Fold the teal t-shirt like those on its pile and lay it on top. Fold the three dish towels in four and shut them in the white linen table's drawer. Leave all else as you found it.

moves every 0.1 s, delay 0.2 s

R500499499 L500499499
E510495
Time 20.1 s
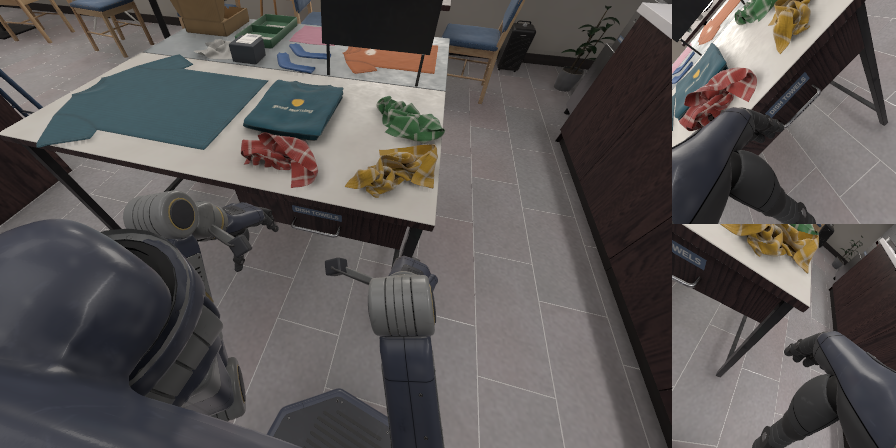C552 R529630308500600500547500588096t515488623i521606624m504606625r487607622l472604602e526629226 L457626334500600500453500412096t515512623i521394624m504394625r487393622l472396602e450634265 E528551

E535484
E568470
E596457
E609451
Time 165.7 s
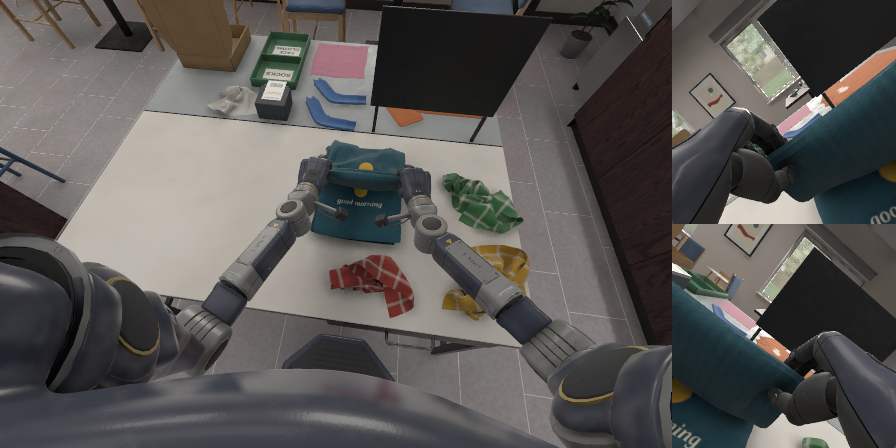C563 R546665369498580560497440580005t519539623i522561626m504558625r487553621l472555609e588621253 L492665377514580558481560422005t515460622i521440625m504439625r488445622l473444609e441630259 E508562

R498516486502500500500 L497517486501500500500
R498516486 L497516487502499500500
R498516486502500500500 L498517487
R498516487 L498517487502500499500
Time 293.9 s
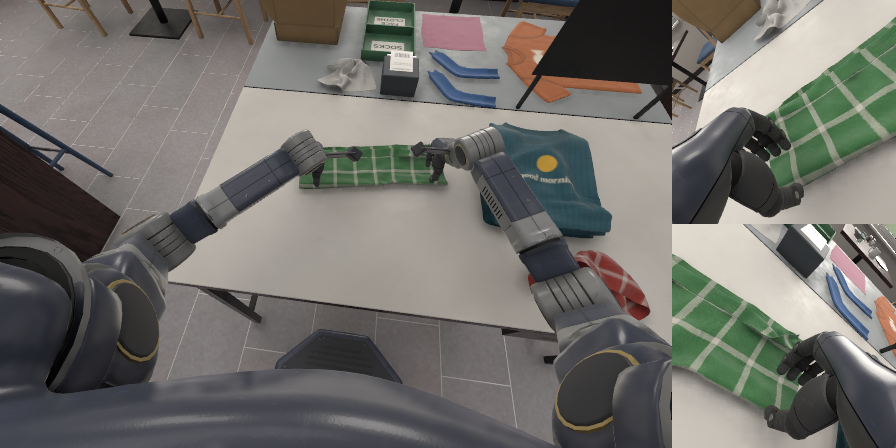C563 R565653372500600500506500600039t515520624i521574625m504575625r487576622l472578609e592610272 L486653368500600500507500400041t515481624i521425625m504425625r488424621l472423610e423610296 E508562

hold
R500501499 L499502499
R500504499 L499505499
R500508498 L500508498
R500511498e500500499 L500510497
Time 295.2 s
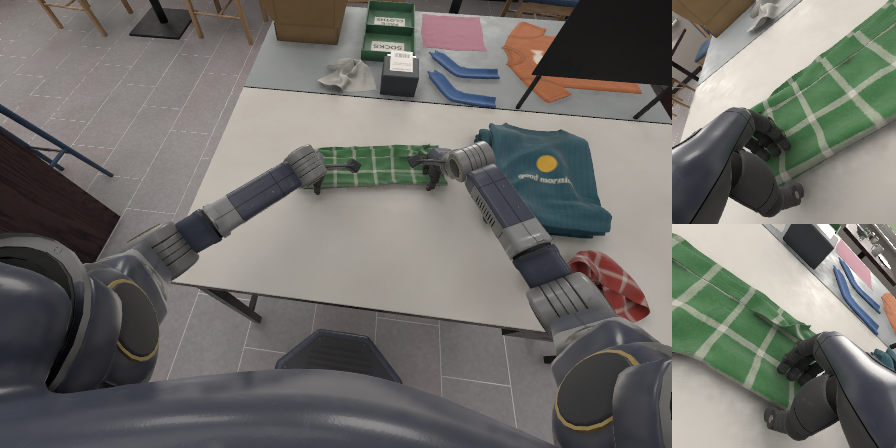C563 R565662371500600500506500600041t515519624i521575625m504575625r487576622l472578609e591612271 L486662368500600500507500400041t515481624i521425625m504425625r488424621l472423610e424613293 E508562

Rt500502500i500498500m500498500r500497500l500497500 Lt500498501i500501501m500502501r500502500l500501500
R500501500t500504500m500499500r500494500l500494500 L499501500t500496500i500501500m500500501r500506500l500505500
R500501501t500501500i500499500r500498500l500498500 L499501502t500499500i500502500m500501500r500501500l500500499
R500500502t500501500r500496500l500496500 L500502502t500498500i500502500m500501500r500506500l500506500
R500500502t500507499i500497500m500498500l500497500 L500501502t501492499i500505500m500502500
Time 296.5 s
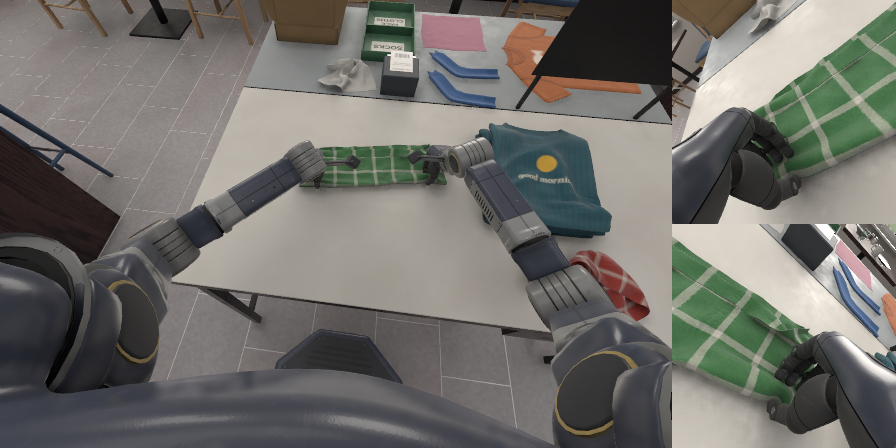C563 R565662374500600500506500600022t515528624i521565625m504566625r487563622l472565609e590611274 L486662371500600500507500400020t515471624i521437625m504435625r488437621l472435609e425612295 E508562

Rt500504500i500495500m500495500 Lt500496500i500504500m500504500e499497504
R500501501t500505500i500495500 L499501500t500496500m500504500
Rt500501500i500499500m500501500r500497500l501498500 L499501500t500499499i500501500m500499500r500503500l500503500
Rt500509497i500496498m500498499r500496500l501496500 Lt500490497i500505498m500501499r500504500l500504500
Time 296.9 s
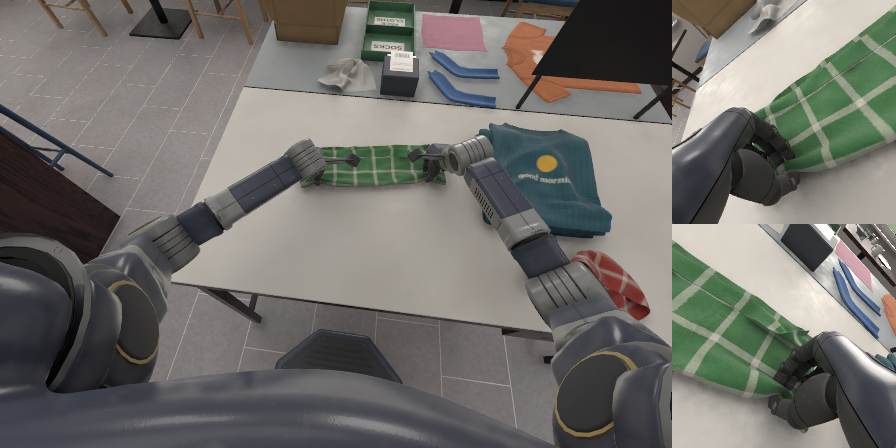C563 R565661375500600500506500600011t515533624i521559625m504560625r487558622l472560609e590610275 L486661372500600500507500400011t515467624i521442625m504440625r488442621l472440609e425611296 E508562

Rt501516494i500492497m500496498r500496500 L500501499t501483494i499508497m500503499
Rt502519493i499490497m500494499l500497500 Lt502480493i499510496m500505498
Rm500496499 Li499509497m500504499
hold
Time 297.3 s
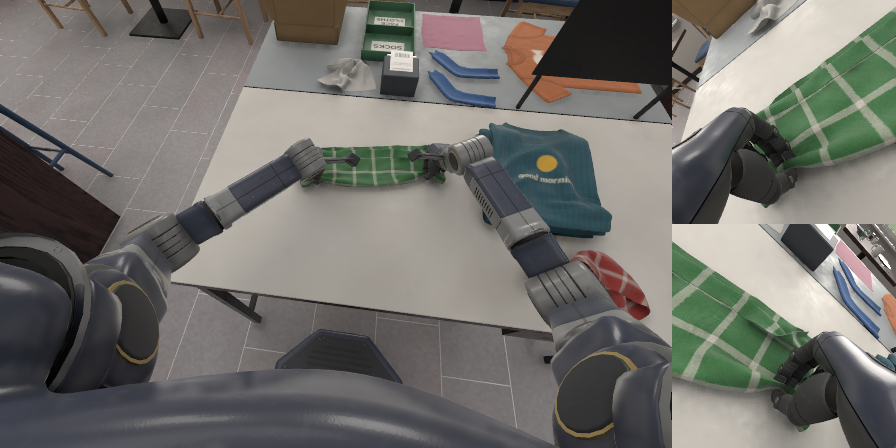C563 R565662376500600500506500600001t516540622i521556624m504557624r487554622l473556609e590610275 L486662372500600500507500400004t514462623i521444624m504442624r488446622l472444609e425611296 E508562

Ri500492497m500498499r500499500
Rt502515494m500497499l500499500 Li500508497r500501500
Ri500491497 Lm500503499l501501500
Li499509497
R499499499r500499500
R499493501501499500500 L500494500501500500500r500501500
R500485503502498500500l500499500 L500486501t503485495
R500474506502498500500m500497499 L499475505502500500500
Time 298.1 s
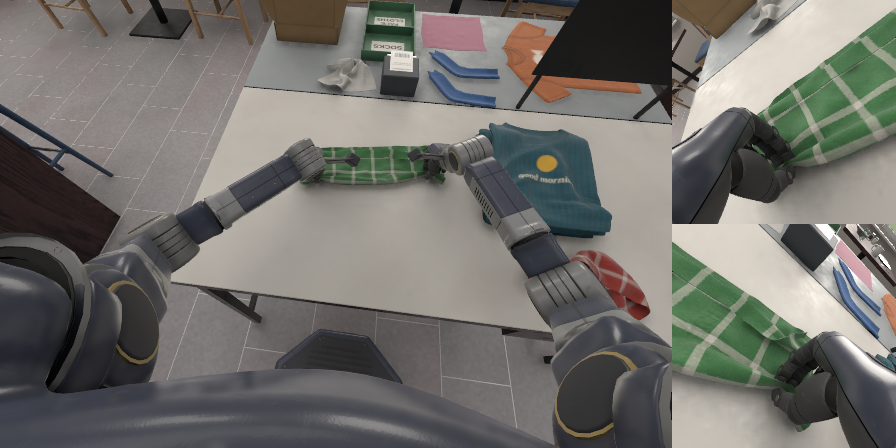C563 R565661376500600500506500600000t516541623i521555625m504555624r487552622l472554609e590610275 L486662372500600500507500400001t514460622i521445624m504443624r487446622l473445609e425611296 E508562

R500467508503498500500e507487510 L500467507504500500500m500504499r500501500
R499464512504497500500 L500464509505499500500i500510497r500502500l500501500
R500465514505497500500 L500465511505499500500t504485494e499486514
R500466517506497500500i499490496 L500467514505500500500
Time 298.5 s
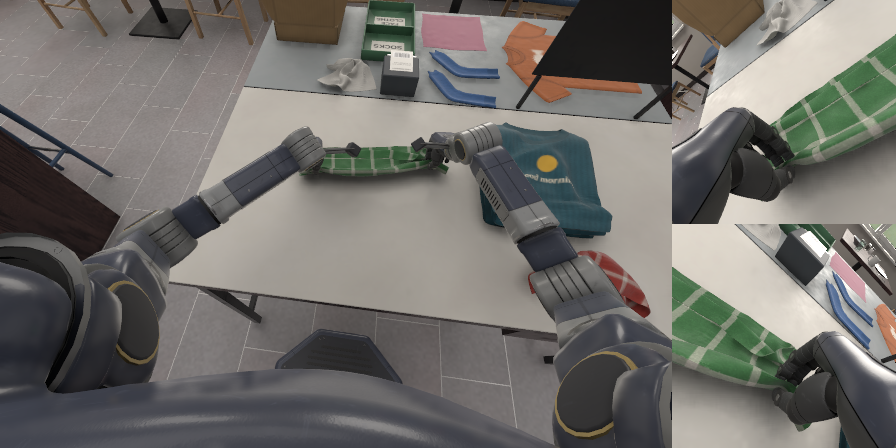C563 R565652378500600503503497600000t515542623i521556625m504555624r487552622l472553609e592607276 L486652374500600503507503400001t513459623i520444625m504443624r487447622l473445609e424609298 E508562

R500468519506497500500 L500468516506500501500t503484494i499511496m501505499r500502499l500501500
R500469521506496500500 L500469517506499501500
R500469521507496500500t502515494 L500469517506499500500l500501500
R500470522507496500500 L500470517506499500500t503483493i499511496m500505498l500501500e503485513
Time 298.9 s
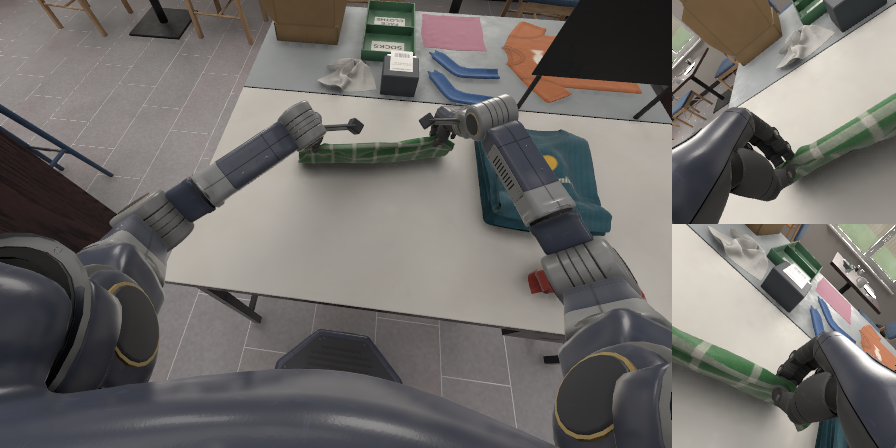C563 R565637386499599511498489599000t515542623i521556625m504555624r487552622l472553609e594601281 L486637381499599511508512401000t514460623i521445625m504444625r487448622l473446609e424603303 E508562

R499471522506495500500 L500472516506498501500e503485513
R499475519505496500500 L500476512506497500500e504488510
R499482514504497501500 L499482509504498500500r500501500e504492507
R499490508 L499490505
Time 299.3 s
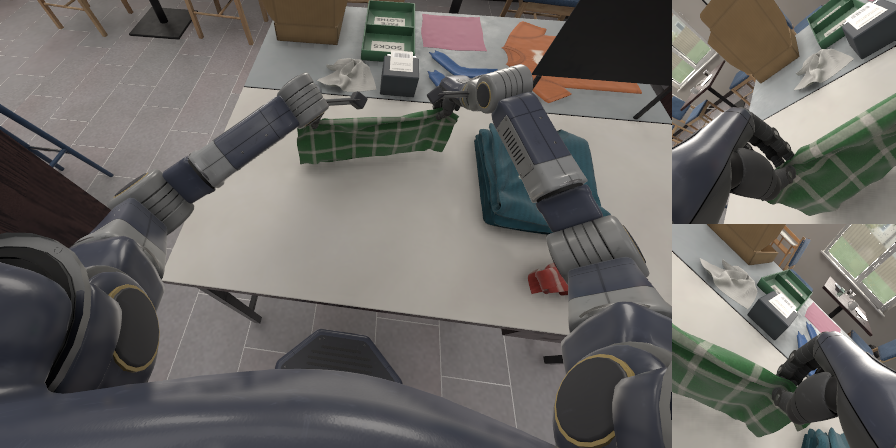C563 R565624397498598521491479597000t515542623i521556625m504555624r487552622l472553609e594594288 L486624389498598520510520403000t514460623i521445626m504444625r487449621l473448609e425597309 E508562

R500496501501499500500 L500497500501500500500
R500499499 L500499499
hold
hold
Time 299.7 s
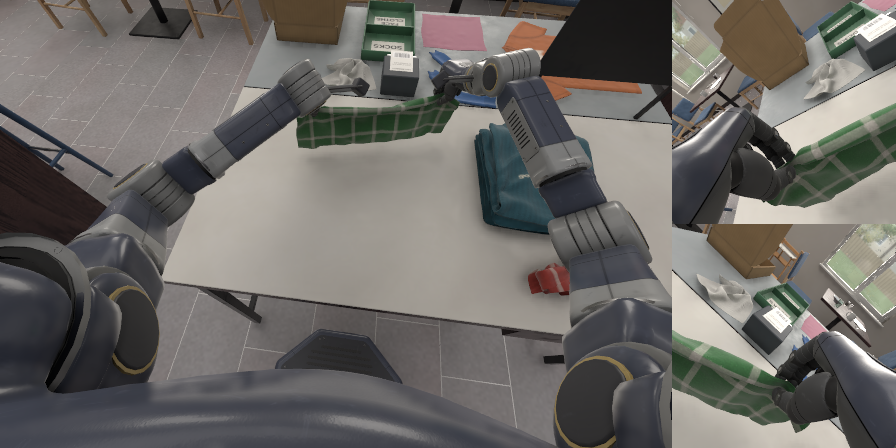C563 R565619401497597524488476596000t515542623i521556625m504555624r487552622l472553609e593591290 L486620392497597524511524404000t514460623i521445626m504444625r487450622l473448609e426595310 E508562

hold
L499500498
R500499498
L499500499
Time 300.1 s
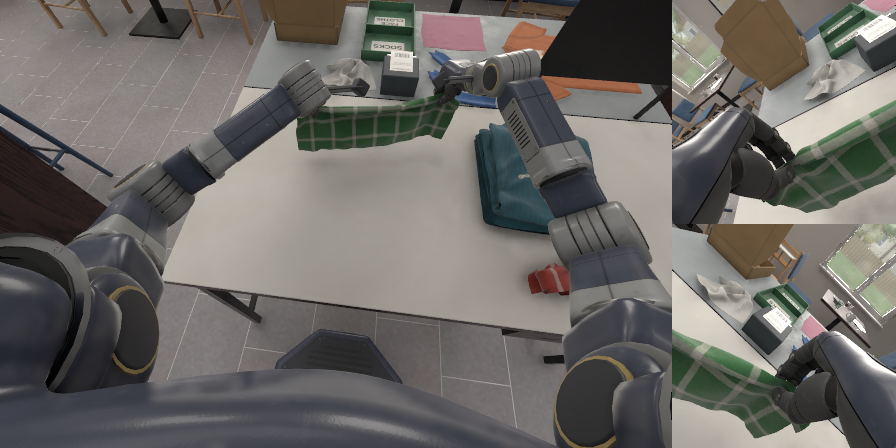C563 R565619401497597524488476596000t515542623i521556625m504555624r487552622l472553609e593591290 L486620392498597524511524404000t514460623i521445626m504444625r487450622l473448609e426595310 E508562

hold
hold
hold
hold
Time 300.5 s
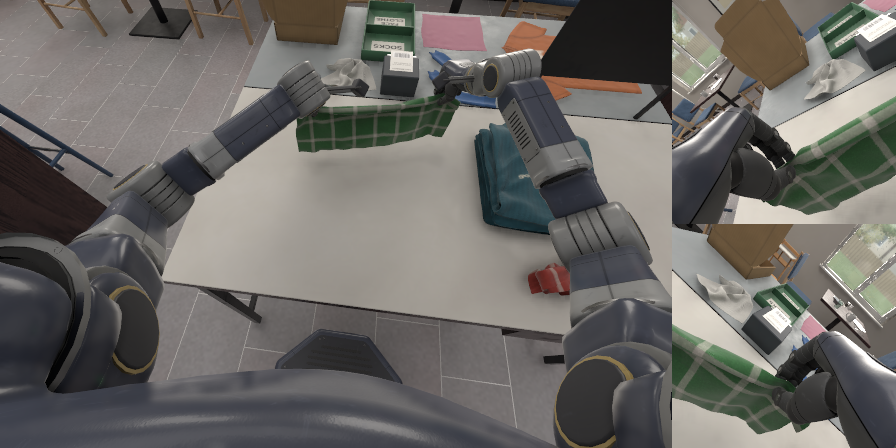C563 R565619401497597524488476596000t515542623i521556625m504555624r487552622l472553609e593591290 L486620392497597524511524404000t514460623i521445626m504444625r487450622l473448609e426595310 E508562

hold
hold
hold
hold
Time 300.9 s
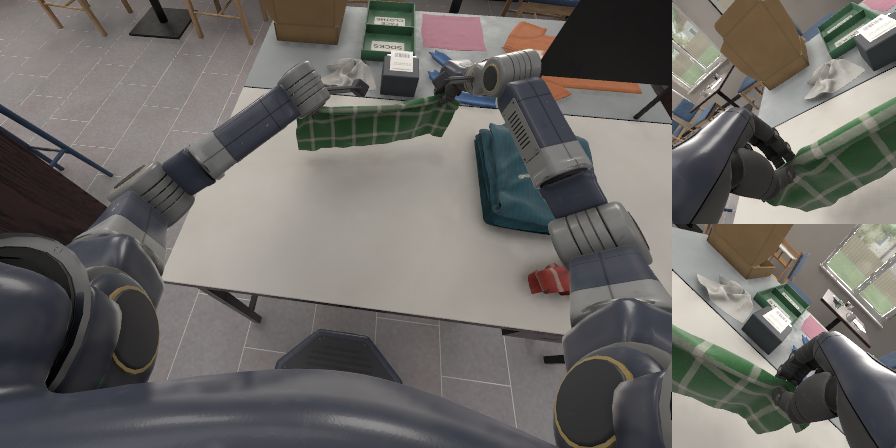C563 R565619401497597524488476596000t515542623i521556625m504555624r487552622l472553609e593592290 L486620392498597524511524404000t514460623i521445626m504444625r487450622l473448609e426595310 E508562

hold
hold
hold
hold
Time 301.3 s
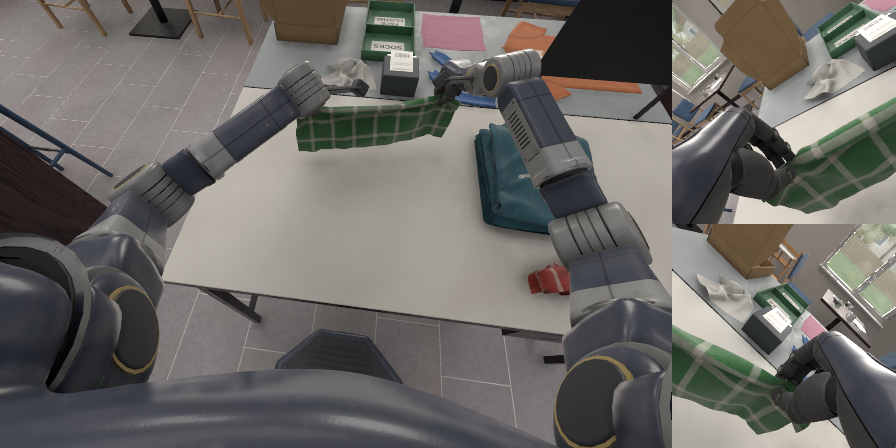C563 R565619401497597524488476596000t515542623i521556625m504555624r487552622l472553609e593591290 L486620392498597524511524404000t514460623i521445626m504444625r487450622l473448609e426595310 E508562

hold
hold
hold
hold
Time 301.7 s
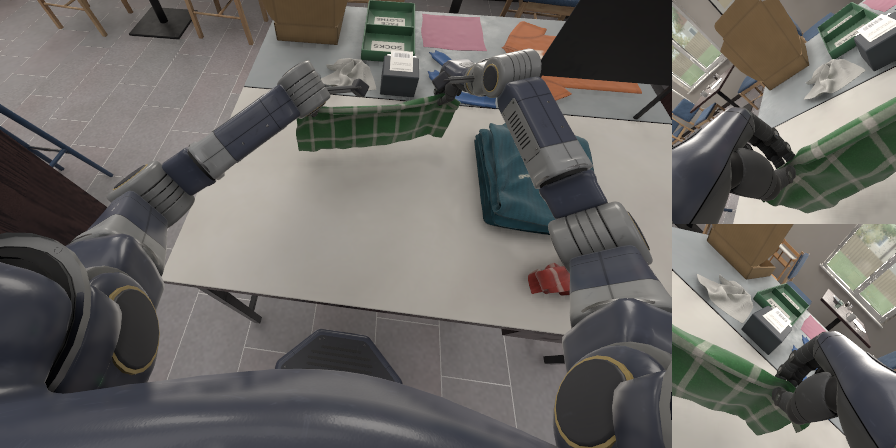C563 R565619401497597524488476596000t515542623i521556625m504555624r487552622l472553609e593591290 L486620392498597524511524404000t514460623i521445626m504444625r487450622l473448609e426595310 E508562

hold
hold
R500505497501500500500 L500505496501499500500
R500512496502499500500 L500512493502499500500
R500519493503499500500e502511491 L501519489503499501500
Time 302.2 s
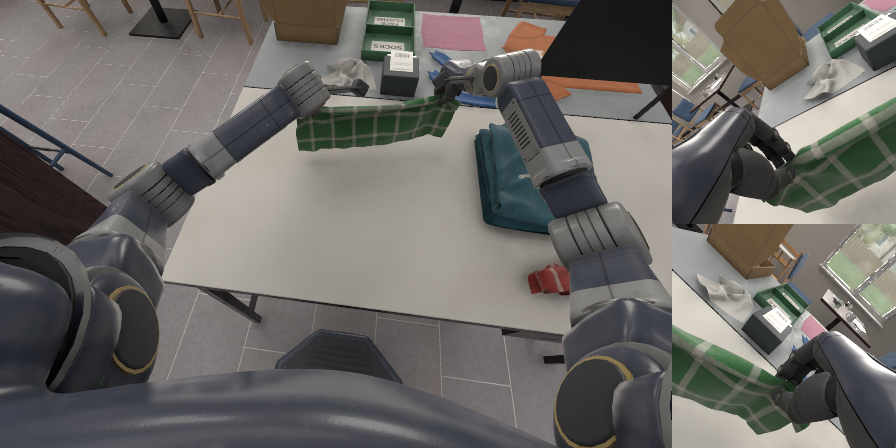C563 R565620401497597524488476596000t515542623i521556625m504555624r487552622l472553609e593592290 L486620392497597524512524404000t514460623i521445626m504444625r487450622l473448609e426595310 E508562

R500522491504498501500 L502523486504498501500
R501524490504498501500 L502524484504498500500
R501523489503498500500 L501523483503498500500e499514487
R501522487502498500500 L501522482502498501500e500512488
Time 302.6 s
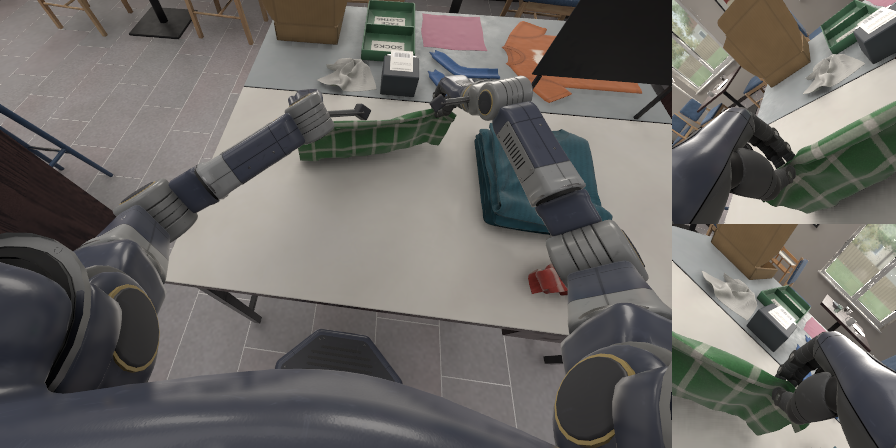C563 R565628399495596529486471595000t515542623i521556625m504555624r487552622l472553609e594597286 L486629387496596529514529405000t514460623i521445626m504444625r487450622l473448609e426601306 E508562

R500522486502498500500 L501522481501498501500e501512488
R500522485502498501500 L502522479501498500500e501513486
R501520484501498501500 L502520478502498500500e501513486
R501519482501498500500 L502519478501498500500
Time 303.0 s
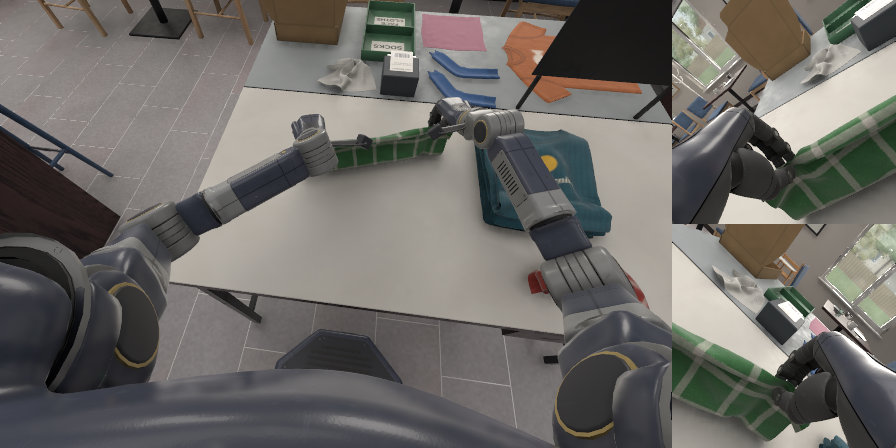C563 R565639394495595532483468593000t515542623i521556625m504555624r487552622l472553609e594604279 L487639379494595531516532407000t514460623i521445626m504444625r487450622l473448609e425607300 E508562

R501518482501498500500 L501518477501498500500
R501517481501498500500 L502517476501498500500
R501515481 L502516476
R502515480500499500500 L503515476500499501500
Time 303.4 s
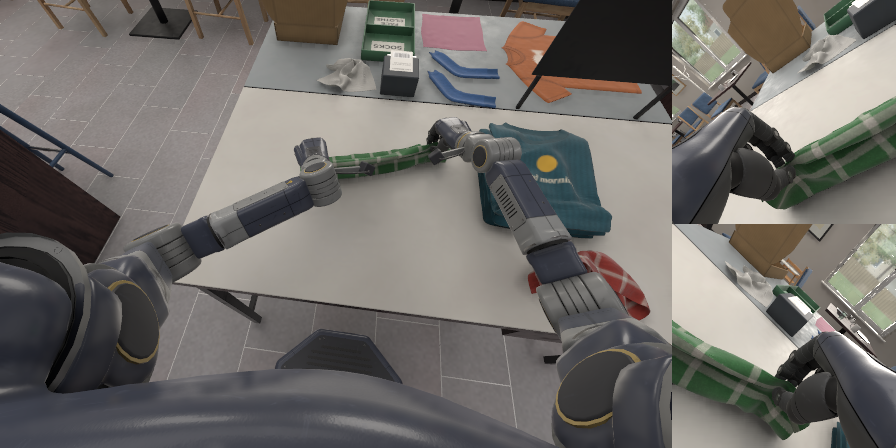C563 R566647387493594533481466592000t515542623i521556625m504555624r487552622l472553609e594610271 L488648370494594533519534408000t514460623i521445626m504444625r487450622l473448609e426613293 E508562

R502514478500498500500 L503514475500498500500e502507488
R502513477 L503513474500498500500e501507488
R503512478500499500500 L503512474e502508487
R502509481499499500500 L503509479500499500500e502507489
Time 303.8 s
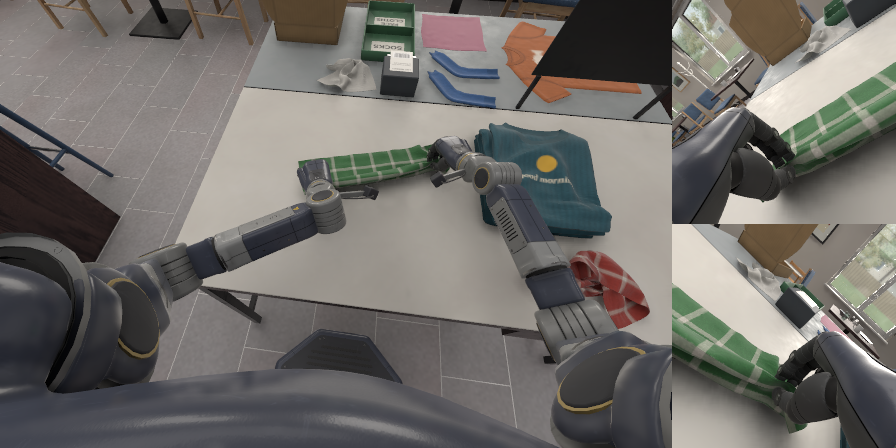C563 R567654379492594534479466592000t515542623i521556625m504555624r487552622l472553609e593615262 L489654361493594533521534408000t514460623i521445626m504444625r487450622l473448609e426618286 E508562

R501505486499499500500 L502506485e502504493
R501502493500499500500 L501503492
R500501497
hold
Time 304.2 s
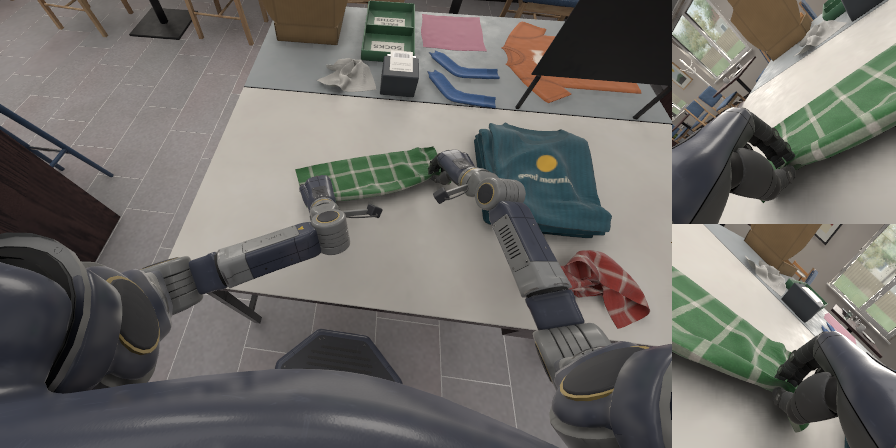C563 R568658371492594533478466591000t515542623i521556625m504555624r487552622l472553609e592619254 L491658352492594534522534409000t514460623i521445626m504444625r487450622l473448609e427621281 E508562

L499499499
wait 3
Rt501513495i499491497
Rt501512496 L499500499499500500500t503488496i499508497m500503498r500498500l500498500
R500499499499500500500t501507498i499494498m500499500r500501500l500502500 Lt502498499i500501498m500500499r500494500l500494500
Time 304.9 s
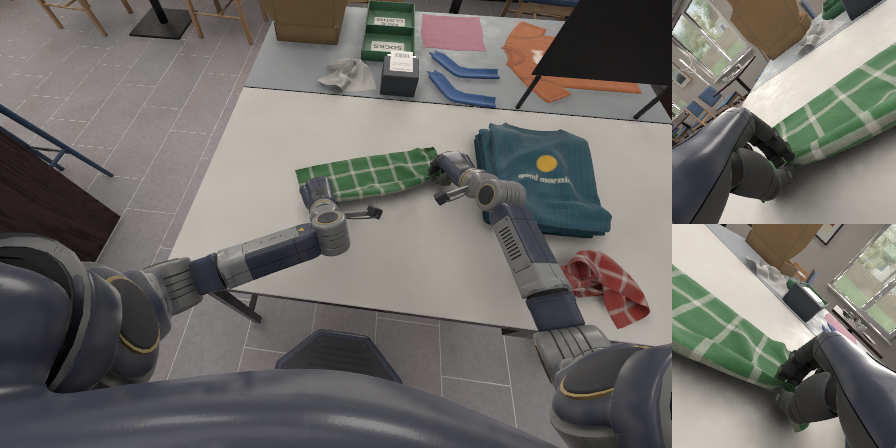C563 R568658371492594533477466591000t515542623i521556625m504555624r487552622l472553609e592619253 L491658351492594533522534409000t514460623i521445626m504444625r487450622l473448609e427621281 E508562

Rt500498500i500500499m500503500r500506500l500506500 Lt502506501i500496500m500497500r501492500l500493500
R500500499499500499500t500491501i500505500m500506501r500508500l500507500 L500499499499500500500t502509501i500493500m500494500r501492500l500491500
Ri500504500r500508500l500507500 Lt501509501r500494500l500493500
R499499499499500500500t500488502i500509501m500507501r500509500l500508500 L500500498499500499500t500508500i500493500m500494500r500493500l500492500
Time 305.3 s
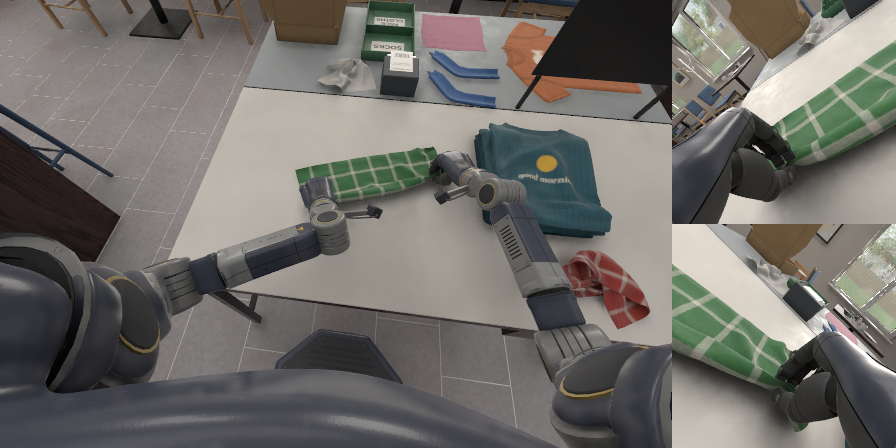C563 R568658370492594532477467592001t515541623i521557625m504557624r487555622l472557609e592618254 L491658351492594532522533408005t515462624i521443625m504442625r488443622l473442609e427621281 E508562

R499499498499500500500t500494500i500504500m500504500r500505500 Lt500504500i500496500l500495500
Rt500493500i500507500m500506500r500507500l500508500 Lt500505500i500495500m500495500r500493500l500494500
R500499498499500500500t500498500i500502500m500503500r500503500l500504500 L500499498499500500500i500496500l500496500
R500499497t500494500i500506500m500506500r500507500l500507500 L500499496t500506500i500494500m500494500r500494500l500494500
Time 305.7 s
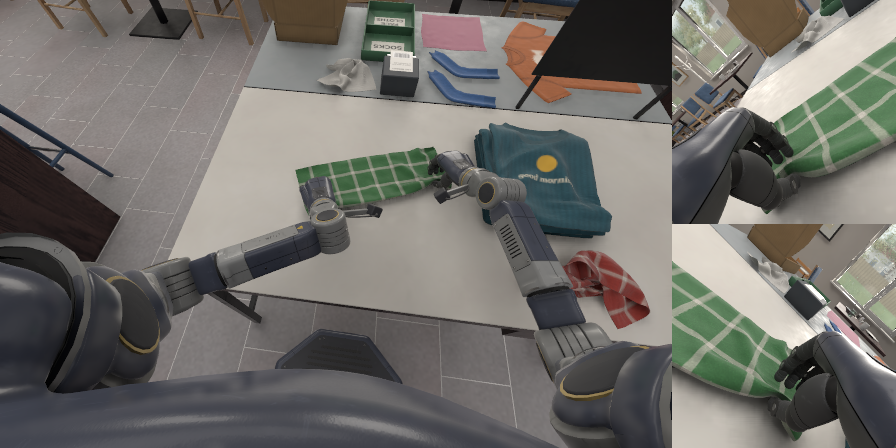C563 R568658370492595531477468592019t515530624i521564625m504564625r487564622l472566609e592618254 L491658351493595531522532408021t515471624i521435625m504435625r488435622l473433609e427621280 E508562

R500498496t500496500i500503500m500503500r500503500l500503500 L500499496t500504500i500497500m500497500r500497500l500496500
R501499494t500493500i500507500m500507500r500507500l500507500 L500499495t500506500i500495500m500494500r500495500l500494500
R501499493t500497500i500503500m500503500r500503500l500503500 L501499494l500496500
R501498493t500493500i500506500m500507500r500506500l500507500 L501498493t500506500i500494500m500494500r500494500l500494500
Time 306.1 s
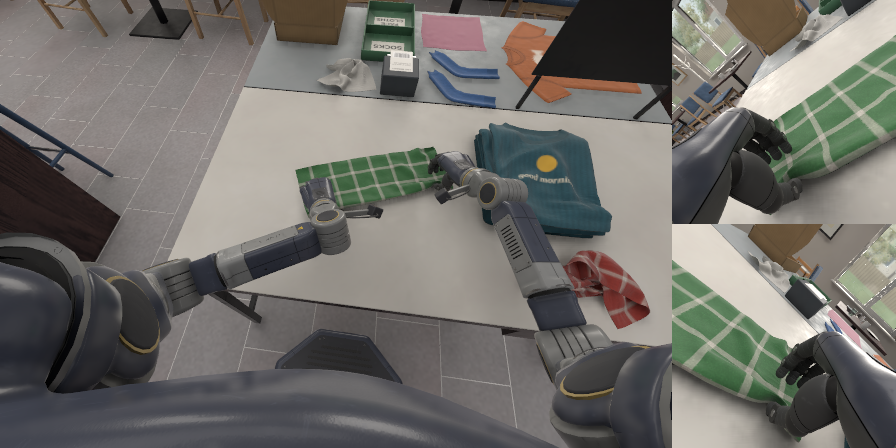C563 R569658369492595530477469592031t515524624i521570625m504569625r487570622l472572609e592618253 L491658350493595530522531408032t515477624i521430625m504430625r488429622l473427609e427621280 E508562

R501498494t500497500i500503500m500503500r500503500l500503500 L501498493t500504500i500496500r500496500l500497500
R501498494t500493500i500507500m500507500r500506500l500506500 L501498494t500506500i500494500m500494500r500494500l500494500
R501497494t500497500i500503500m500503500r500503500l500503500 L500497494t500504500i500497500m500497500r500497500l500497500
R500493494499500499500t500494500i500506500m500506500r500506500l501505500 L500493495499500500500t500505500i500495500m500495500r500495500l500495500
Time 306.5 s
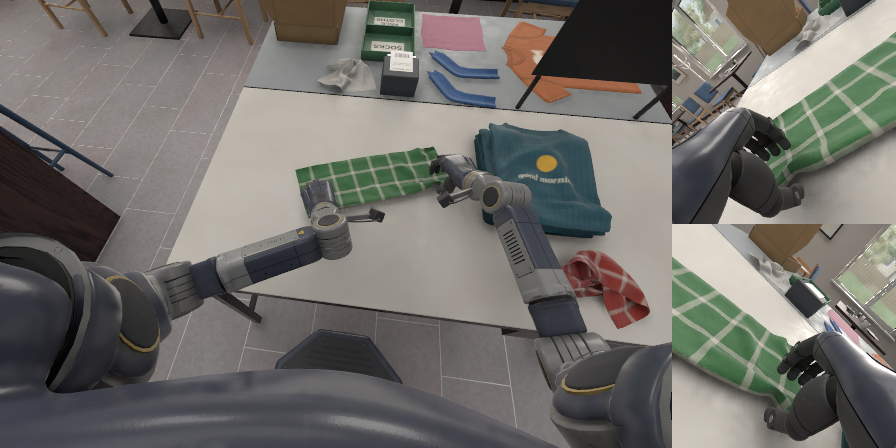C563 R569657367492595530477469592042t515518624i521575625m504576625r487576622l472578609e591619251 L492658347493595530522531408044t515483624i521424625m504423625r488423622l472421609e427622279 E508562

R500488495498500499500t500497500i500503500m500503500r500503500l500503500e506496501 L500488495498500499500
R500480496498500499500t500494500i500505500m500505500r500505500l500505500 L501480496497500499500t500505500i500495500m501495500r500495500l500496500
R501474496497500499500t500497500m500503500l500503500 L500475496e502497509
R500476497t500496500i500504500m500503500r500504500l500503500 L500477497498500500500t500504500i500497500m500497500r500497500l500497500e502496510
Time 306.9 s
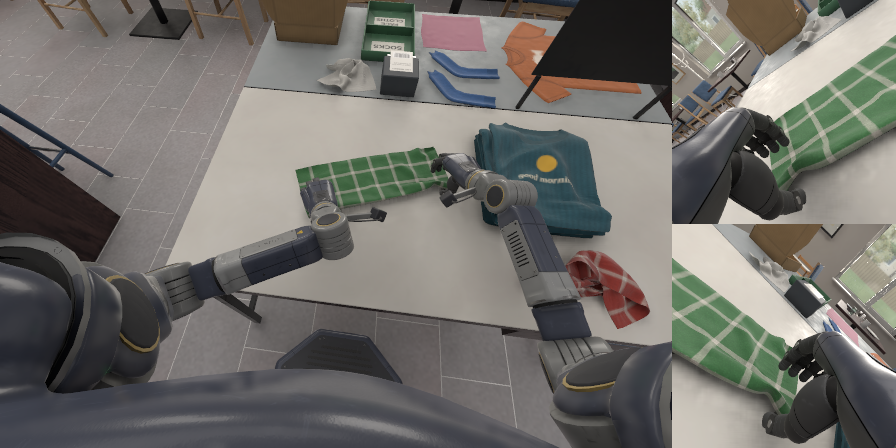C563 R570654365493596528477471593054t515513624i521581625m504582625r487582622l472584609e592619250 L492654345494596528523529407054t515488624i521419625m504418625r487418622l472415609e428622279 E508562

R499482498498500500500 L500482498t500502500i500498500r500498500e502497508
R499490498 L500490498499500500500
R500496499
hold
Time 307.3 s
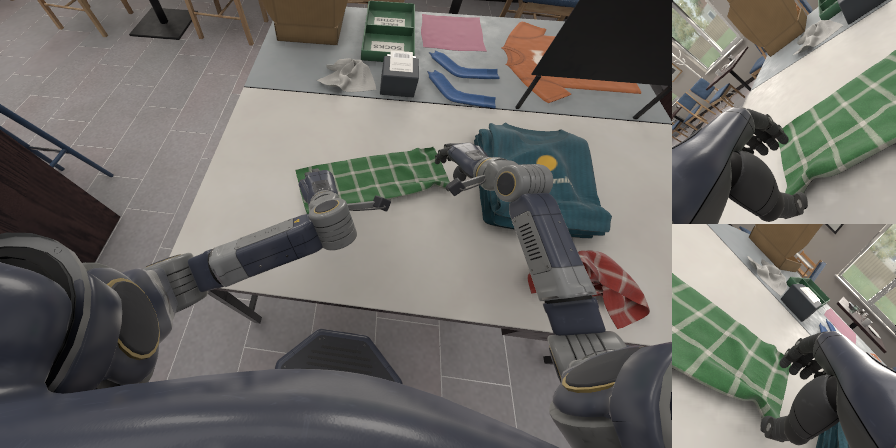C563 R570645364494597525477474594061t515509624i521585625m504585625r487586622l472588609e595617251 L493645344494597525523526406062t515492624i521415625m504415625r487414622l472412609e429621282 E508562

hold
R500496495501501500500 L501498503500503500500m500499500
R502491491502502500500 L503496507499507500500t500501500i500498500m500498500r500498500l500499500
R503486488503502500500 L505494510498511500500
